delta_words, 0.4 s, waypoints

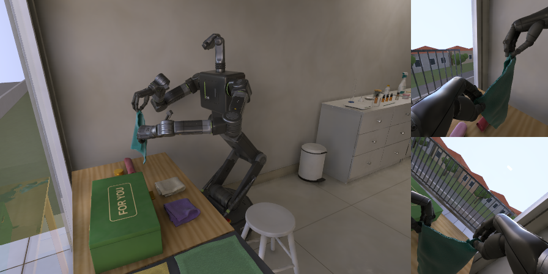R -384 339 1356, -30 93 -20, -73 -36 -57, 0, tips 16 43 123, 24 56 126, 4 55 125, -13 49 122, -27 52 109. L -323 454 1223, -25 71 66, 94 34 -1, 0, tips 17 -44 123, 22 -58 126, 4 -54 124, -13 -51 122, -27 -53 110. Base. Camera 1419, -1 35 94, 100 1 0

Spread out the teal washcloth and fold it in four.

R right 4 down 25 away 16 tipnear 1 cw 7 tipleft 2t503525487i495483493m501494496r500500500l500500500 L right 10 up 17 near 8 tipnear 10 cw 7 tipleft 5t502476488i498517493m500505497r500499500l500500500 B500500500
